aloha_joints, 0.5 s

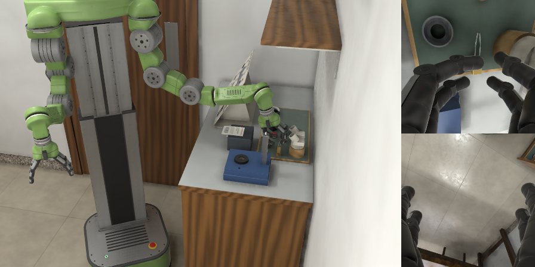R joints 14 -40 71 86 110 159 6, 372 -268 124, 0 0 -100, 0 100 0, 126, tips 18 -74 147, 18 74 147, -18 74 147, -18 -74 147. L joints 58 13 42 48 143 104 -31, 367 692 79, 8 27 -96, 48 83 28, 14, tips 19 39 147, 18 10 132, -18 -5 144, -18 34 147. Torso joints 838. Base. Camera 1807 -93 1155, -80 24 -54, 30 95 -1
[1.011, 0.225, 0.729, 0.830, 2.489, 1.819, -0.533, 0.11, 0.019, 0.039, 0.147, 0.018, 0.010, 0.132, -0.018, -0.005, 0.144, -0.018, 0.034, 0.147, 0.241, -0.690, 1.236, 1.493, 1.919, 2.783, 0.107, 1.00, 0.018, -0.074, 0.147, 0.018, 0.074, 0.147, -0.018, 0.074, 0.147, -0.018, -0.074, 0.147, 0.838, 0.000, 0.000, 0.000]

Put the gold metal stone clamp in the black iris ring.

[1.017, 0.285, 0.616, 0.786, 2.554, 1.680, -0.459, 0.09, 0.019, 0.039, 0.147, 0.018, 0.013, 0.127, -0.018, -0.004, 0.144, -0.018, 0.034, 0.147, 0.242, -0.691, 1.236, 1.494, 1.920, 2.783, 0.106, 1.00, 0.018, -0.074, 0.147, 0.018, 0.074, 0.147, -0.018, 0.074, 0.147, -0.018, -0.074, 0.147, 0.838, 0.000, 0.000, 0.000]
